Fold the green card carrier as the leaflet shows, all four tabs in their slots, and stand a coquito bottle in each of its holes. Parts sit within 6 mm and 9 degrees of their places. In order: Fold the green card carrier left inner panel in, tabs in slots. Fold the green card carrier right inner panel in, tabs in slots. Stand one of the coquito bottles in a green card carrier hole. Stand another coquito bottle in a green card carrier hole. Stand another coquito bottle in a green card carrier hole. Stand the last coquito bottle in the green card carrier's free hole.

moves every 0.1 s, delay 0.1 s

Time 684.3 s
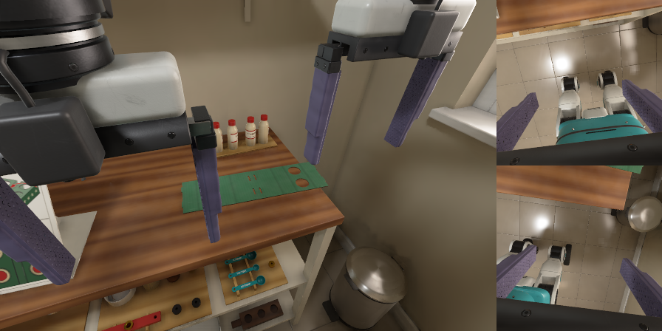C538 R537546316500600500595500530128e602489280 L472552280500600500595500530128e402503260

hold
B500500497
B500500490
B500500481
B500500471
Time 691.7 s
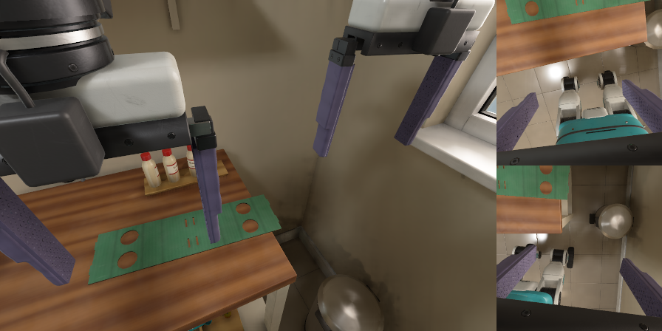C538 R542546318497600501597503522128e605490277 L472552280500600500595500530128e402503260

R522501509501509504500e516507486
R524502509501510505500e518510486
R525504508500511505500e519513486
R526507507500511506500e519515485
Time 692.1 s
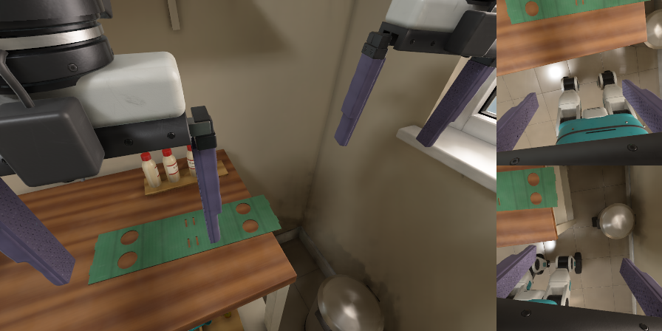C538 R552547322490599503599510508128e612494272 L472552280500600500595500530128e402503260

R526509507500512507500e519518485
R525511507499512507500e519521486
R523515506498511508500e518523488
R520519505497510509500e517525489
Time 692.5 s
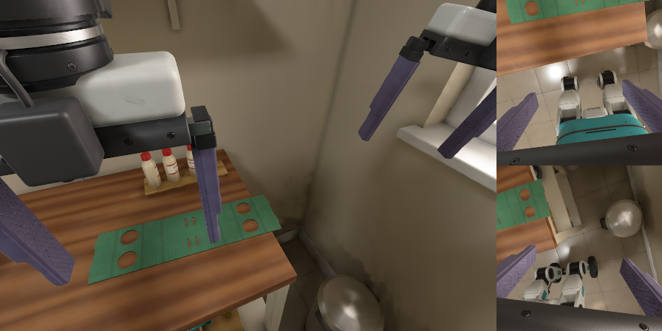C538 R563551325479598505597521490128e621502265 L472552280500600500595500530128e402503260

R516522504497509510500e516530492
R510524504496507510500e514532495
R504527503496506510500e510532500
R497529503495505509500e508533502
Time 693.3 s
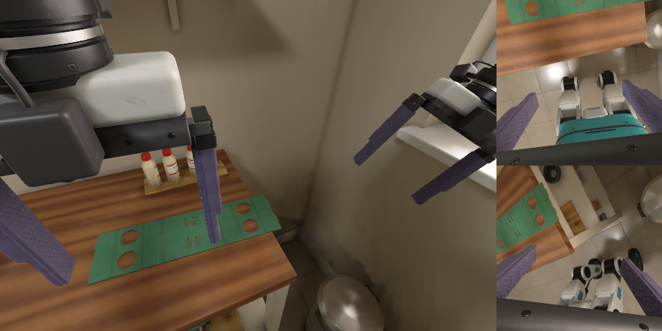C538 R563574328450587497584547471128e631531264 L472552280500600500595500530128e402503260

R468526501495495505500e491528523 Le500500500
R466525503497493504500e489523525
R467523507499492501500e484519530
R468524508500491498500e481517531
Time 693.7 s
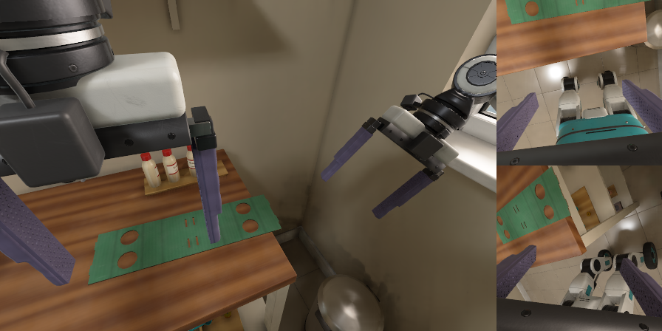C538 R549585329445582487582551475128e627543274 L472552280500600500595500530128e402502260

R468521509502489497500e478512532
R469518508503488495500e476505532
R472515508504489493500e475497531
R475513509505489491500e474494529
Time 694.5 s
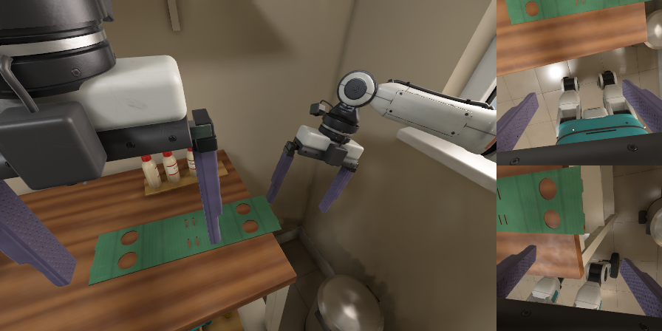C538 R526599337470594482594532510128e605545301 L472553280500600500595500530128e402502260

R492501513508493490500e479482514 Le501500500
R496500513508494490500e480482512
R498498512507494491500e483483509
R499497512506495492500e485484507
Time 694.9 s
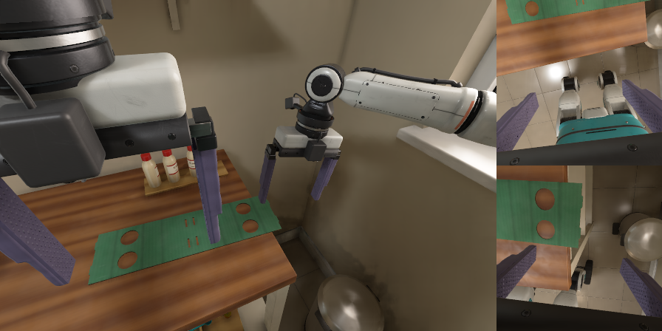C538 R523599343487599491596515524128e596537308 L472553280500600500595500530128e402503260

R500497511506496493500e486486506
R500497509505497494500e491489503
R501497507504498495500e493491502
R501498505503499497500e494494502
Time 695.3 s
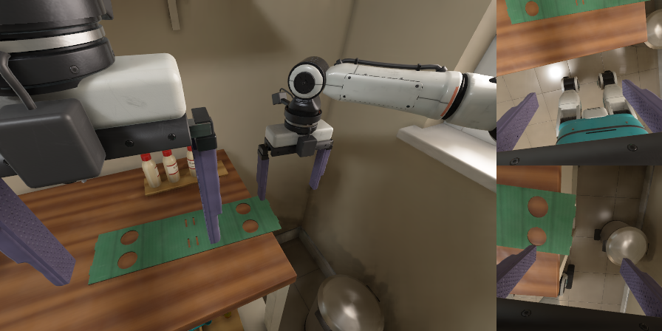C538 R523598347498600498595503530128e590531311 L472553280500600500595500530128e402502260

hold
R500500501
hold
hold
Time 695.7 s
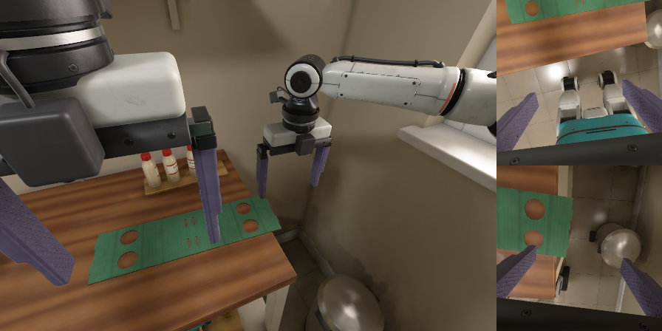C538 R523598348500600500595500530128e589529311 L472552280500600500595500530128e402503260

R499504501500500499460 L503509510502503500460
R498509503500500499460 L505519520504506500460
R498514505500500500460 L507528529506509500460
R498517506 L509532535508511499460
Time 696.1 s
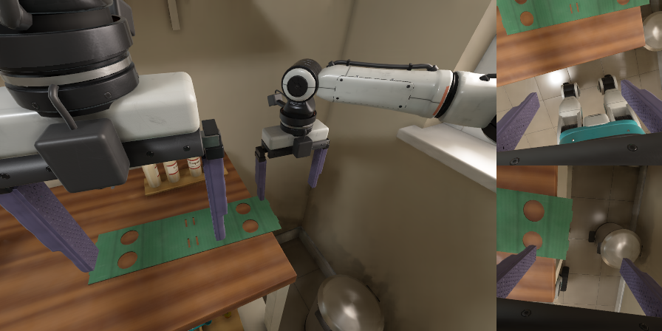C538 R523600349500600500595500531128e588530311 L474558286500600504597499524113e403505262

R498518506500500500460 L510534537509512499460
R497517507501500500460 L510535538509512500460
R497518506501500500460 L510535538509511500460e506518511
R498518506500500500460 L511535538509512499460e505518509
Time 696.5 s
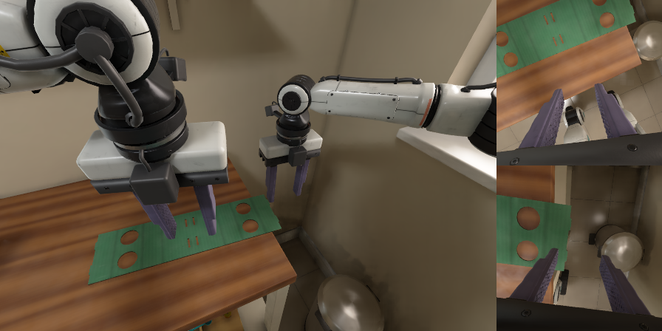C538 R522608352500600500595500530053e586533313 L478573302502599516600497506037e405514268

R499518505500500500460 L511534537509512499473
R498517503500500500476 L511534537509512499500
R499516502 L511534538509512499500
R500514501 L511535538509512499500
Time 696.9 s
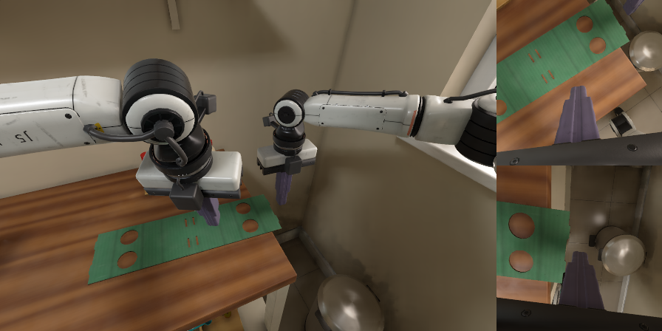C538 R521616354501600500595500530000e584537314 L483588318507596527599496488000e408522272

R500511500e500502500 L511534537509511499500
R500508500e500499500 L511534537509511499500
L511534537509512499500
R500501500 L513534535509512499500
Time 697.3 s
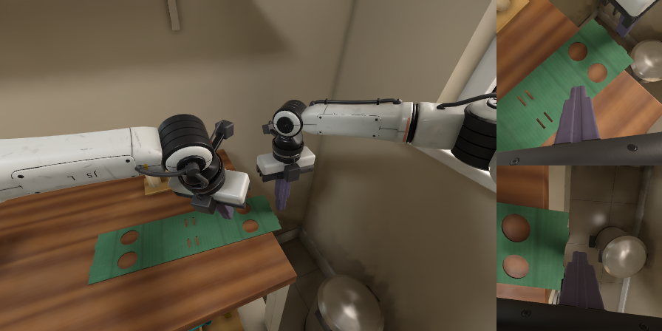C538 R521620354500600500595500530000e583538314 L488604335514592536595498470000e412533275

L516531529508510499500
L517526523507508499500
L515520516505506498500
L512514509503504498500
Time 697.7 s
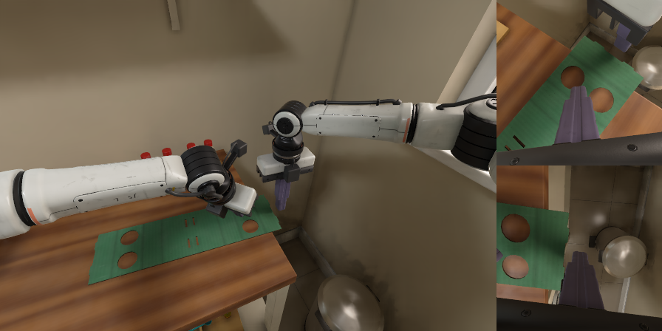C538 R521620354501600500595500530000e583538314 L495618347521588543590500456000e419544278

L507506504502502499500
hold
L500500501
hold
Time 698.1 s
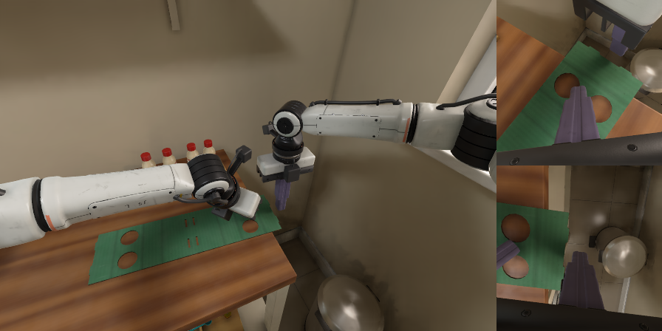C538 R521620354500600500595500530000e583538314 L497619348523587544589500454000e420546278

hold
R498501500 L499501500
R496502500500499500500 L497502500
R495505499 L498506500500499500500
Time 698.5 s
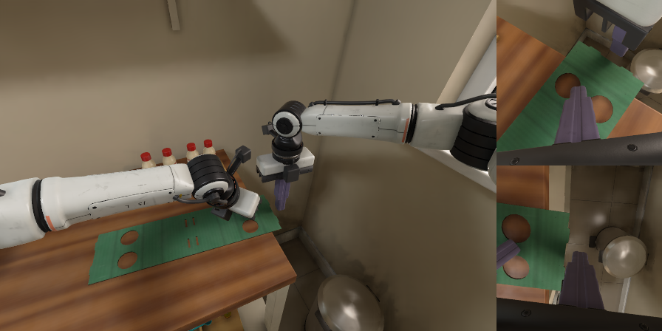C538 R520621354500600500595500531000e583539314 L497620348523587544589500454000e420546278

R496507499 L499510500
R496507499 L500510499
R495505499 L500512499
R492503498 L501513500
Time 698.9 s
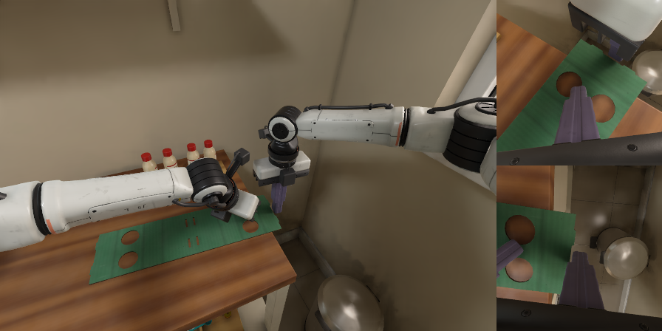C538 R519623354501600500595499531000e581540315 L497621349523586546589500455000e420547279

R489501497 L502513500
R489500497500500502500 L503513500
R489499497499499505500 L504513500
R489497497496499511500
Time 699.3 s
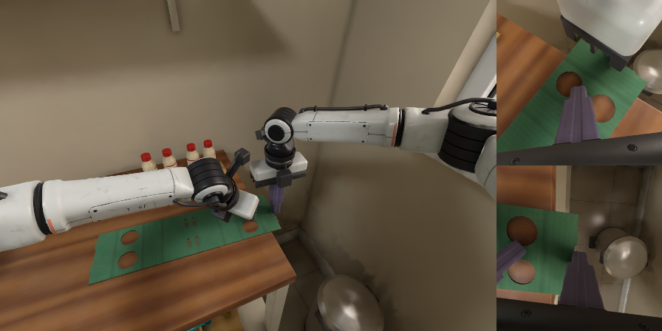C538 R518623353501600501595498530000e579540316 L496621349522586546589501455000e420546279

R488496497494499517500
R488495497493499520500
R489494497493499520500
R488493497493500520500
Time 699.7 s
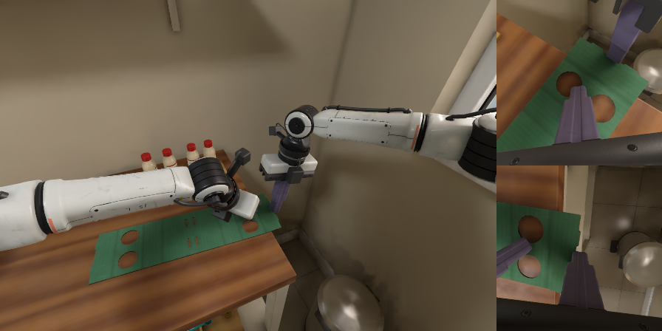C538 R517622353481598494593521530000e587543313 L496621349522586545589501455000e420546279

R487493496494500519500
R485493496495500516500
R484493496496500511500
R482495495 L504512500
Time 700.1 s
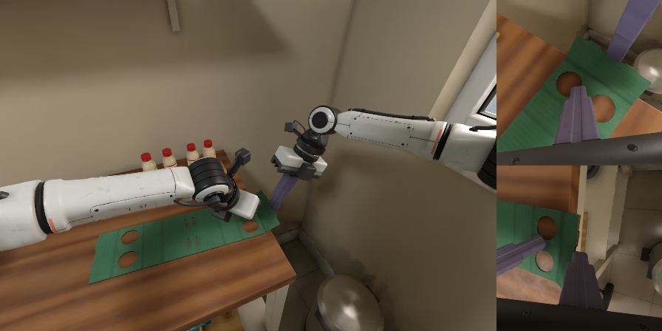C538 R514618353459590487586543528000e594547309 L496621349521586546589501455000e420546279

R483498495499500502500e495498503 L503512500
R484499496e496497502 L502511500
R486501496e493498504 L501510500
R495502499501500496500e496496502 L499509499
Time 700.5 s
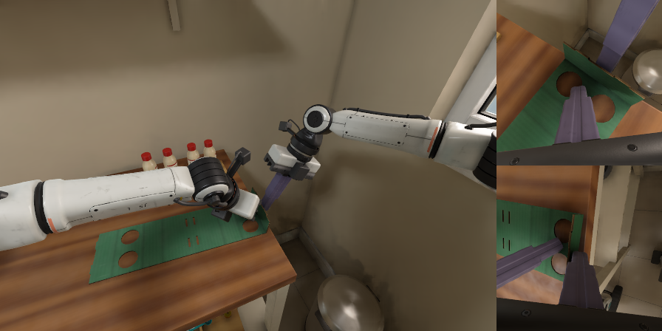C538 R508616350456589486585546527000e593546310 L497620349522586546589501455000e420546279

R509503503503500491500 L497508498
R525508509504500489500 L496506498
R536512513504500488500 L493503497
R538509513504500485500 L488495495498498501500
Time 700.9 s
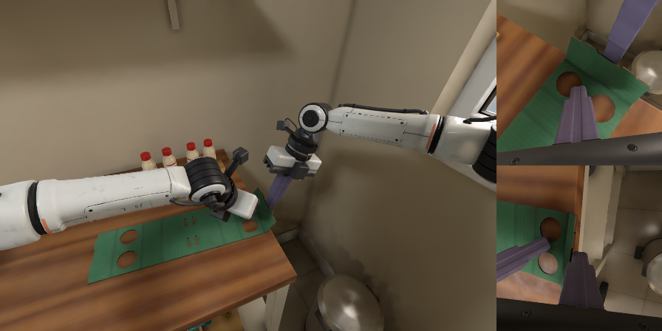C538 R515618352468594490590533529000e592544310 L496620348523586545589500455000e419546278

R532502511505500483540 L482487492498496501500
R521500507506500483540e491486505 L474486486497491500500
R511501503505500485540 L465494480496486501500
R503502501504499489540 L462499478496484501500
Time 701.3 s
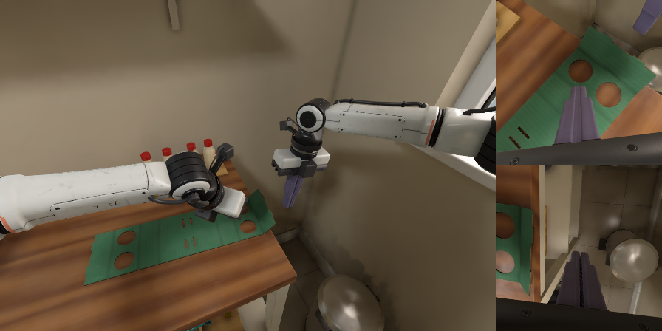C538 R527620356492600497595509531012e591540311 L486616343518588544593499464000e412543276

R500503500502500493540 L461501478495483501500
R500502500501500497540 L461501478495483501500
R500501501500500499521 L462501478495484501500
R500500500500500500500 L463502478495484501500
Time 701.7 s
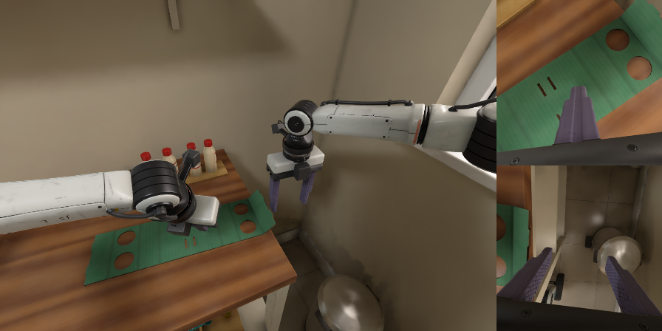C538 R527621356501600500595499531083e587539313 L469616333506591542599499489000e402540270

L466504479495485501500
L474509484496488501500
L482514490497492501500
L491516495
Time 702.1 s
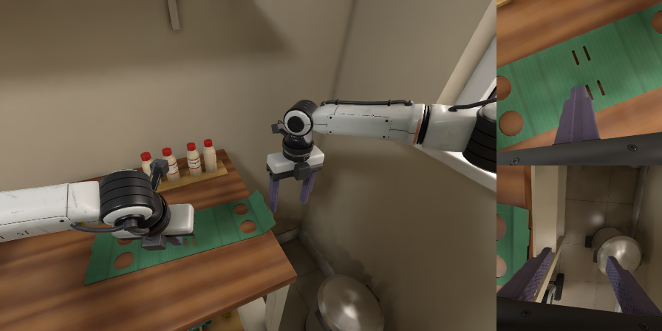C538 R527621356501600500595499531083e587539313 L456618326497593537600499509000e394540265

L497514498
L500510499
hold
L500511499
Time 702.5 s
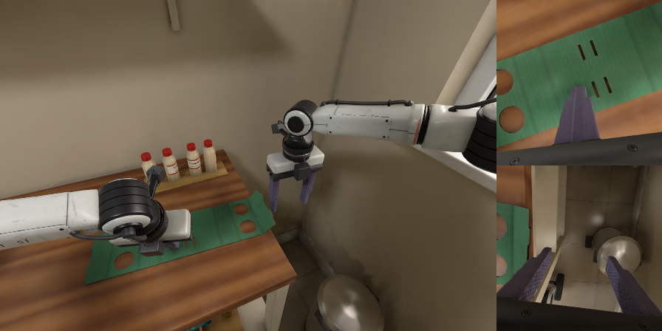C538 R527621356501600500595499531083e586539313 L455621325496593537599500511000e393541265

R499501501
R498501500
R494501498500500499500
R488499496
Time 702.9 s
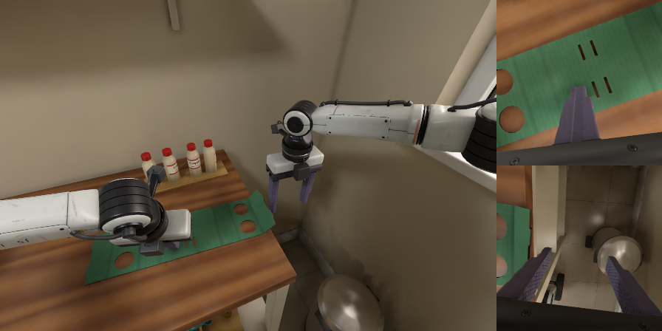C538 R527621356501600500595499531083e586539313 L455621325496593537599500511000e393541265

R482494494498500505500
R479488494496500512500
R479484494495500516500
R480482494494500516500
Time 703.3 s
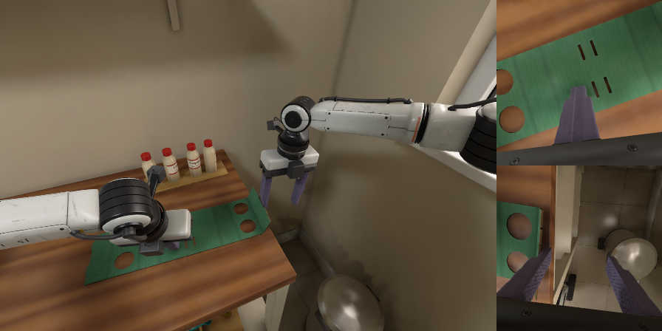C538 R519617353490599497595511531083e586539313 L455621325496593537599500511000e393541265

R481482495495500515500
R480481495496500513500
R477481494496500512500
R473482492496500512500e499499501
